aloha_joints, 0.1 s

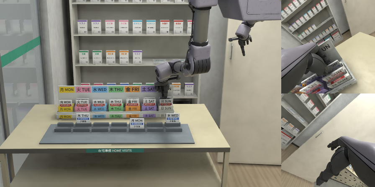R joints 65 13 7 124 25 -123, 768 -443 308, 25 -39 -89, 82 -40 41, 96, tips 15 -12 123, 26 105 124, 5 106 125, -16 106 122, -40 102 103. L joints 6 -5 74 13 -40 -20, 516 186 107, 8 -10 -99, -97 23 -10, 1, tips 15 -38 125, 21 -54 126, 5 -54 125, -12 -43 55, -28 -40 51. Torso joints 805. Base. Camera -1211 823 700, 92 -26 -30, -27 -96 0
[0.107, -0.086, 1.294, 0.229, -0.702, -0.351, 0.01, 0.015, -0.038, 0.125, 0.021, -0.054, 0.126, 0.005, -0.054, 0.125, -0.012, -0.043, 0.055, -0.028, -0.040, 0.051, 1.137, 0.227, 0.121, 2.164, 0.439, -2.144, 1.00, 0.015, -0.012, 0.123, 0.026, 0.105, 0.124, 0.005, 0.106, 0.125, -0.016, 0.106, 0.122, -0.040, 0.102, 0.103, 0.805, 0.000, 0.000, 0.000]

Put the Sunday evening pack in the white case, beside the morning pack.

[0.107, -0.085, 1.292, 0.230, -0.699, -0.351, 0.00, 0.015, -0.037, 0.124, 0.021, -0.055, 0.126, 0.005, -0.055, 0.125, -0.012, -0.044, 0.055, -0.027, -0.039, 0.051, 1.137, 0.227, 0.121, 2.164, 0.439, -2.144, 1.00, 0.015, -0.012, 0.123, 0.026, 0.105, 0.124, 0.005, 0.106, 0.125, -0.016, 0.106, 0.122, -0.040, 0.102, 0.103, 0.805, 0.000, 0.000, 0.000]
